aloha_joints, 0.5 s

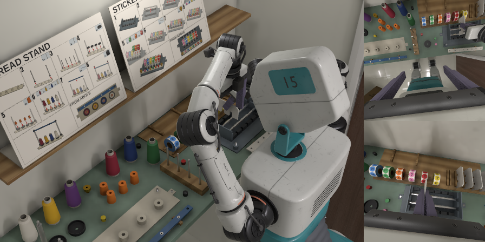R joints 91 69 -77 123 -105 85 54, 487 -295 117, 47 -1 -88, -1 -100 0, 3. L joints 152 5 -103 80 -29 98 -109, 304 -25 345, 0 0 -100, 0 -100 0, 128. Torso joints 271. Base. Camera -378 977 1382, 49 -57 -66, -77 -64 -2
[2.649, 0.096, -1.793, 1.394, -0.504, 1.702, -1.895, 1.00, 1.593, 1.197, -1.346, 2.144, -1.831, 1.486, 0.943, 0.02, 0.271, 0.000, 0.000, 0.000]

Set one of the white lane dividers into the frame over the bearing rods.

[2.650, 0.096, -1.793, 1.395, -0.504, 1.702, -1.896, 1.00, 1.544, 1.196, -1.402, 2.228, -1.910, 1.440, 1.043, 0.00, 0.271, 0.000, 0.000, 0.000]
